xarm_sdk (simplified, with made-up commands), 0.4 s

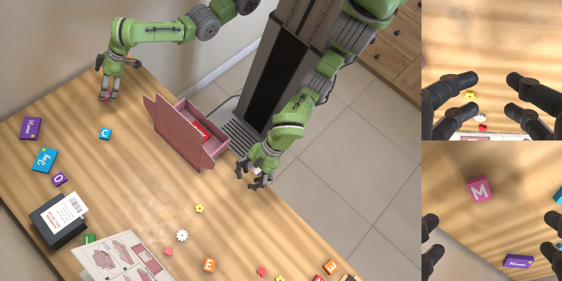R 598 -319 117, 32 -19 -93, 53 85 0, 107, tips 19 -62 146, 18 62 147, -18 61 147, -18 -61 146. L 487 261 139, 31 1 -95, -2 100 0, 28, tips 18 22 147, 18 -22 146, -18 -22 146, -18 22 146. Base. Camera 932 355 1140, -40 -24 -89, -70 70 13
right.set_servo_cartesian([597.5, -318.9, 117.0, 179.7, 21.8, 147.9])
right.set_gripper_position(723)
right.move_thumb(18.6, -61.5, 146.4)
right.move_index(18.4, 61.7, 146.6)
right.move_middle(-18.4, 61.4, 146.6)
right.move_ring(-18.4, -61.4, 146.4)
left.set_servo_cartesian([486.8, 261.3, 138.6, 179.9, 18.0, -179.0])
left.set_gripper_position(187)
left.move_thumb(18.4, 21.9, 146.5)
left.move_index(18.4, -21.8, 146.3)
left.move_middle(-18.4, -21.6, 146.5)
left.move_ring(-18.4, 21.9, 146.1)
base.move(0.0, 0.0, 0.0)

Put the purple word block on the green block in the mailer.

right.set_servo_cartesian([676.6, -374.4, 96.1, 180.2, 21.8, 139.6])
right.set_gripper_position(724)
right.move_thumb(18.5, -61.0, 146.3)
right.move_index(18.4, 61.5, 146.6)
right.move_middle(-18.4, 61.7, 146.6)
right.move_ring(-18.4, -61.7, 146.3)
left.set_servo_cartesian([486.7, 261.2, 138.6, 179.9, 17.9, -179.0])
left.set_gripper_position(189)
left.move_thumb(18.4, 21.9, 146.3)
left.move_index(18.4, -22.2, 146.4)
left.move_middle(-18.4, -22.0, 146.6)
left.move_ring(-18.4, 22.3, 146.2)
base.move(-0.1, 0.0, 0.0)
